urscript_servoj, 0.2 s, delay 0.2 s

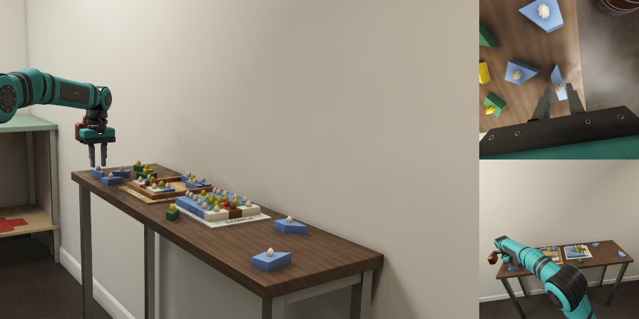R joints -55 24 75 0 81 -50, 534 684 48, 0 0 -100, -96 -26 0, 28. Camera 312 -1240 437, 35 92 -19, 93 -36 3
servoj([-0.9660, 0.4114, 1.3160, -0.0007, 1.4091, -0.8725])
rq_move(191)

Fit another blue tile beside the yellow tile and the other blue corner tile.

servoj([-0.9662, 0.4126, 1.3348, -0.0006, 1.3883, -0.8726])
